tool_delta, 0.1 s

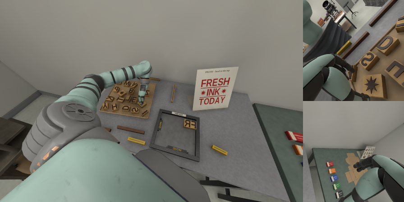R 473 12 63, 0 100 0, 97 0 25, 81, tips 13 -10 103, 18 89 104, 3 90 105. L -70 525 423, 0 100 -1, 15 1 99, 37, tips 13 -5 105, 13 -73 106, 5 -37 62. Base. Head 35 50. Camera 1472, -2 79 62, 100 2 0

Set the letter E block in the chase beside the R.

R500500500 L546517505499501498501t500500500m500500500 B500500500 E500500
